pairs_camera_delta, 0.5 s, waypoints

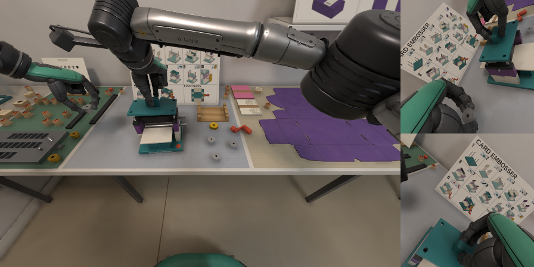R -145 -102 401, -1 70 72, -8 -72 69, 10, tips 15 33 124, 25 58 125, 6 58 126, -10 42 56, -22 41 51. L -344 -81 407, 0 70 72, -60 57 -56, 19, tips 15 -29 124, 24 -61 125, 6 -63 125, -10 -43 56, -22 -42 51. Base. Head 0 32. Camera 388, 0 -69 -72

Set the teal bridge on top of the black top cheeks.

R: position x=+0 y=+4 z=+4 rotation rx=+0.0 ry=+0.2 rz=-0.8 grip=-10 thumb thumb_x=+3 thumb_y=+29 thumb_z=-13 index index_x=-3 index_y=-13 index_z=-6 middle middle_x=-1 middle_y=-15 middle_z=-8 ring ring_x=+0 ring_y=+0 ring_z=+1 little little_x=+1 little_y=+0 little_z=+1 | L: position x=+0 y=-1 z=-1 rotation rx=-0.3 ry=+0.1 rz=-0.1 grip=-15 thumb thumb_x=-1 thumb_y=-17 thumb_z=-5 index index_x=-1 index_y=+5 index_z=-1 middle middle_x=+0 middle_y=+11 middle_z=-5 ring ring_x=+0 ring_y=+0 ring_z=+0 little little_x=+0 little_y=+0 little_z=+0 | base forward=+0 left=+0 turn_left=+0.0 | head pan=+0.1 tilt=+0.0
